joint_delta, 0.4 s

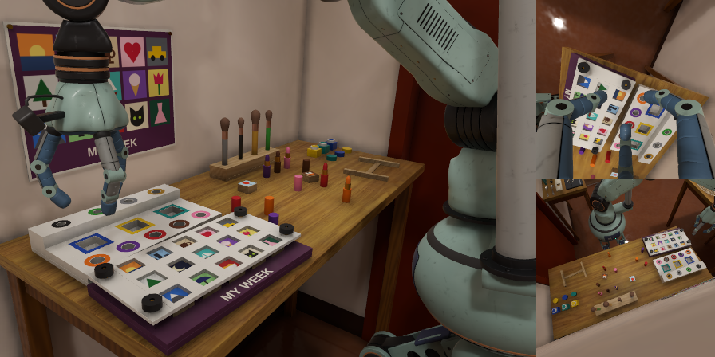R joints -54 41 60 -9 72 67, 365 504 164, 0 1 -100, 98 -20 0, 60, tips 0 -38 146, 33 19 146, -33 19 146. Torso joints 192. Base. Camera -95 795 370, 51 -79 -33, -83 -55 4

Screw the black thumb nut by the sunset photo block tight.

done
